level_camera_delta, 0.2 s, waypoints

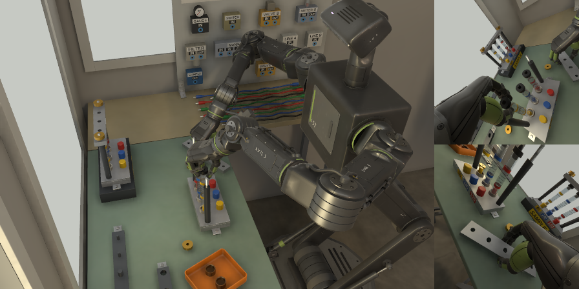R -44 943 1118, -3 100 -3, -72 -4 -70, 31, tips 15 22 124, 24 67 126, 6 68 125, -10 43 56, -22 42 51. L -38 775 840, -3 100 2, 91 4 -42, 14, tips 15 -32 124, 23 -60 125, 6 -61 124, -10 -43 56, -22 -41 51. Base. Camera 959, 0 63 78, 100 0 0

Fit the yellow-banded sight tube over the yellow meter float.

R500500500500500500485t502521495i499489497m499490497r500500500l501500500 L500504503500500500486t502484495i498510496m500507497r500500500l500500500 B500500500
